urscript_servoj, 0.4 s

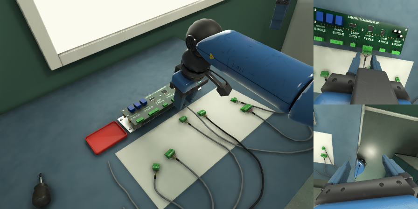R joints -11 39 67 0 -105 160, 644 -104 175, 1 0 -100, 52 -86 0, 94. L joints 6 18 76 -1 -77 5, 605 276 43, 28 5 -96, 19 -98 0, 33. Torso joints 765. Camera 206 530 459, 69 -29 -67, -46 -88 -9
servoj([-0.1949, 0.6821, 1.1619, 0.0008, -1.8337, 2.7922]) # right
rq_move(0) # right
servoj([0.1064, 0.3076, 1.3323, -0.0205, -1.3484, 0.0860]) # left
rq_move(166) # left
set_torso([0.765])

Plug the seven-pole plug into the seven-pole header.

servoj([-0.1947, 0.6829, 1.1598, 0.0007, -1.8325, 2.7922]) # right
servoj([0.1047, 0.2922, 1.3525, -0.0241, -1.3506, 0.0874]) # left
rq_move(206) # left
